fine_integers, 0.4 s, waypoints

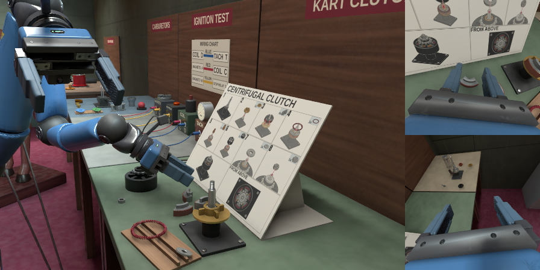R 549 -274 1167, 68 -49 -55, -59 -81 0, 90. L 553 136 906, 80 25 -54, 30 -95 0, 46. Base. Camera 830 -658 1234, -28 93 -25, 96 29 2
54850,-27439,116734,24075,-7794,13038,9013,55328,13609,90606,-26103,-3957,-14186,4553,0,0,0

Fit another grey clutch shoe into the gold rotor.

54815,-27353,116775,24067,-7788,13042,9013,55444,13610,87630,-26050,-4073,-14155,4553,-4,-2,1
